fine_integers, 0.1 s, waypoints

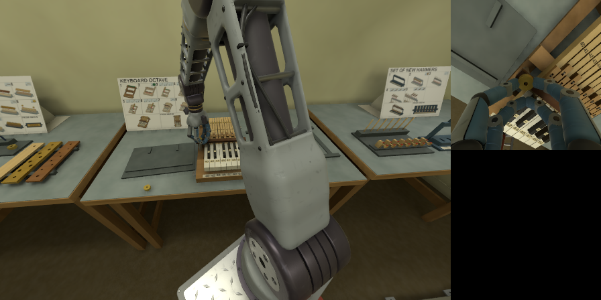R 808 -86 98, -8 -1 -100, 23 -97 0, 18, tips 18 -16 146, 18 18 146, -18 4 145, -18 -5 145. Base. Head -35 43. Camera 289 142 542, 60 -42 -68, -58 -82 0
80807,-8641,9779,31133,3555,-1205,1801,1781,-1644,14558,1842,1758,14572,-1842,376,14536,-1842,-514,14505,0,0,0,-6140,7424

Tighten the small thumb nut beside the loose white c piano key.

80783,-8052,9785,31408,-1741,-1237,232,1872,1622,12609,1842,-2804,11416,-1842,-3839,10831,-1842,3695,11002,15,16,1,-6099,7443
